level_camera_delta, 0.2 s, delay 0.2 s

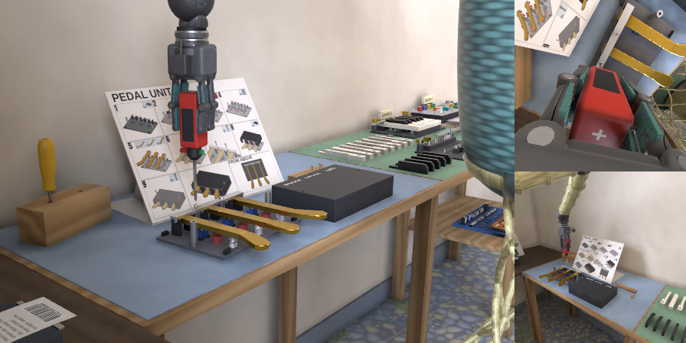R -123 207 1165, 0 100 0, 90 0 -44, 42. Camera 432, 0 26 97, 100 0 0

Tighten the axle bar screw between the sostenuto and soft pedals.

R500508500500500500490
